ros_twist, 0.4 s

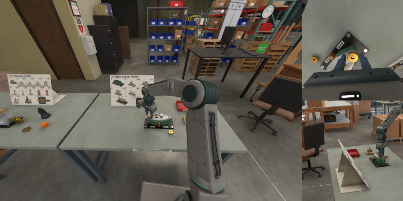R 560 229 88, 1 -2 -100, 62 78 -1, 41. Camera 10 160 647, 80 8 -60, 10 -99 0

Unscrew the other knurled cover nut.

twist: {linear: {x: 0.001, y: 0.000, z: 0.000}, angular: {x: -0.03, y: 0.02, z: 1.37}}
gripper: {position: 0.025}
